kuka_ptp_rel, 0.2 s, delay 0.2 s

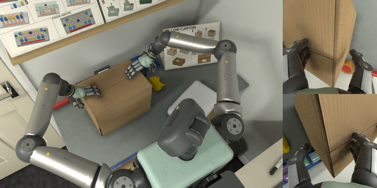R joints 113 37 -117 84 -47 40 62, 624 -116 242, 1 57 -82, 1 82 57, 113, tips 0 -66 145, 23 65 147, 0 65 147, -23 65 146. L joints 105 46 -99 85 -72 33 45, 593 192 246, -1 -50 -87, 2 87 -50, 114, tips 0 66 145, 23 -65 146, 0 -65 146, -23 -65 146. Torso joints 740. Camera -100 259 1258, 49 -27 -83, -48 -88 1

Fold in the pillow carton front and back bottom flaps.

R: PTP_REL {A1 0.11, A2 -1.59, A3 -0.71, A4 -2.58, A5 -0.26, A6 2.44, A7 -1.91}
R: GRIP(97.3)
L: PTP_REL {A1 -0.02, A2 0.21, A3 0.45, A4 0.64, A5 0.01, A6 -0.89, A7 2.00}
L: GRIP(97.6)
L: SET_index({index_x 0.0, index_y 0.1, index_z 1.1})
